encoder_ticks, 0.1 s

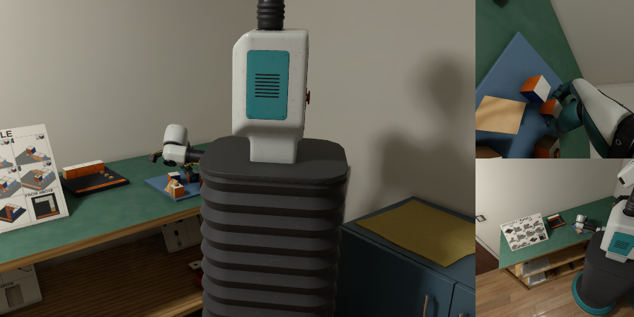R joints -5 14 101 -31 -97 48, 297 -432 35, -41 -23 -88, 50 -87 0, 32, tips 15 22 125, 24 69 126, 6 69 126, -10 40 65, -21 39 58. Torso joints 453. Base. Camera -100 1121 639, 14 -94 -32, -99 -15 1
1988,2209,3193,1690,946,2598,32,15,22,125,24,69,126,6,69,126,-10,40,65,-21,39,58,453,0,0,2048

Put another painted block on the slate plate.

1988,2210,3194,1690,945,2597,16,17,41,120,23,59,123,6,60,123,-10,40,62,-20,39,56,453,0,0,2048
